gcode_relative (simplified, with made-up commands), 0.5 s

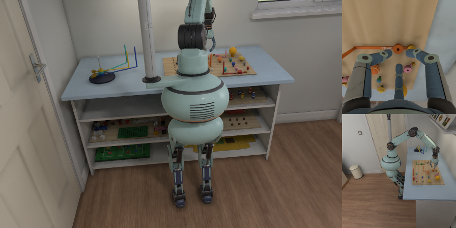R 546 -221 856, 0 1 -100, 84 -54 -1, 36, tips 0 -26 146, 23 13 147, -22 13 146. Base. Camera -1275 254 1536, 84 -9 -54, -14 -99 -5

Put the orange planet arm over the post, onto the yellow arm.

G91 G1 X-2.3 Y-0.7 Z-15.8 A-0.2 B-0.1 C0.0 S36.7
